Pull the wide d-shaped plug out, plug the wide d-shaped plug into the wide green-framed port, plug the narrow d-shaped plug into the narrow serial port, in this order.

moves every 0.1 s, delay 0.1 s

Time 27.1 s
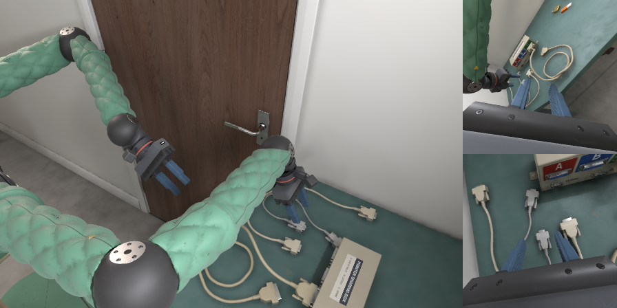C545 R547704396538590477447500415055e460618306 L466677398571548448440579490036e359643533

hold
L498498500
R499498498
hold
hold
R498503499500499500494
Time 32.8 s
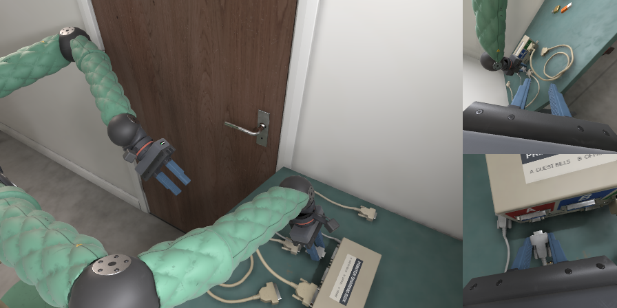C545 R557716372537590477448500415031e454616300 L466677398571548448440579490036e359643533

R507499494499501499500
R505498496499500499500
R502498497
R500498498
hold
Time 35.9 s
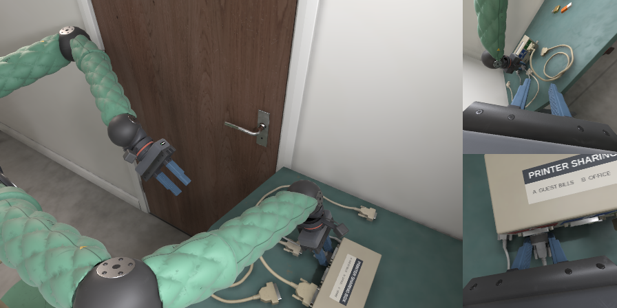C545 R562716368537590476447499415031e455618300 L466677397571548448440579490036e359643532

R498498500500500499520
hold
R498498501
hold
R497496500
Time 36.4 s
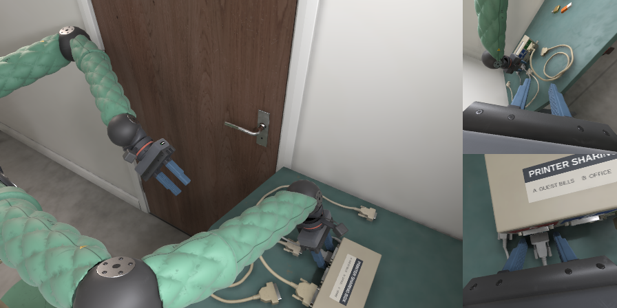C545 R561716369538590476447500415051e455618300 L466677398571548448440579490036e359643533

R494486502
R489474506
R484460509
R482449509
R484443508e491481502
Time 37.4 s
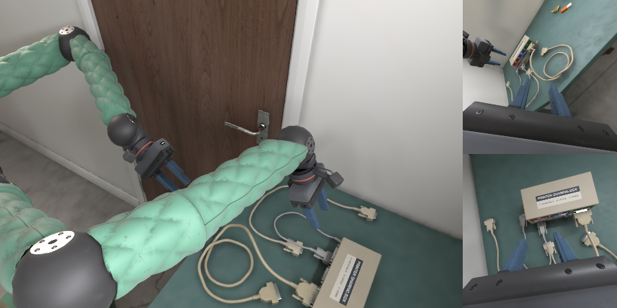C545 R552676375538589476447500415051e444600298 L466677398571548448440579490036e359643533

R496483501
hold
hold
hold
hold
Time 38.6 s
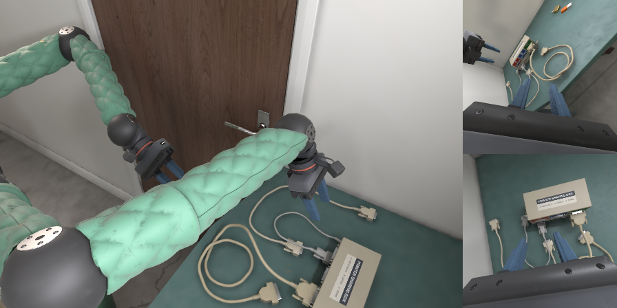C545 R551670375538590476447500415051e442597298 L466677398571548448440579490036e359643533

hold
hold
hold
hold
hold
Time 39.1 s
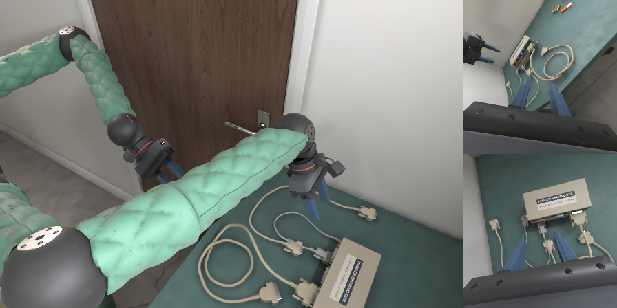C545 R551670375538590476447500415051e442597298 L466677398571548448440579490036e359643533

done
